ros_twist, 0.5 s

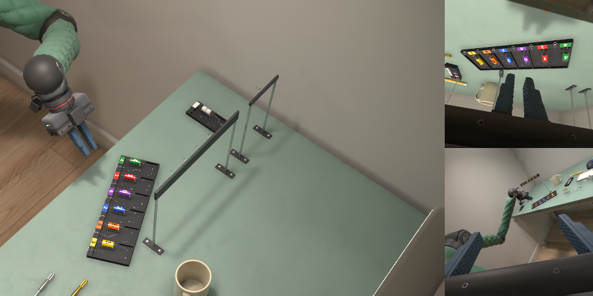R 551 -111 398, -6 100 -7, 90 2 -43, 110. L 488 790 135, 38 47 -79, -77 63 0, 14. Camera 1511 915 1555, -59 11 -80, 4 99 11

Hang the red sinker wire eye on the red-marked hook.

right_twist: {linear: {x: 0.001, y: 0.000, z: 0.000}, angular: {x: 0.00, y: 0.00, z: 0.00}}
right_gripper: {position: 0.110}
left_twist: {linear: {x: 0.014, y: 0.046, z: -0.157}, angular: {x: -0.45, y: 0.21, z: 0.79}}
left_gripper: {position: 0.014}
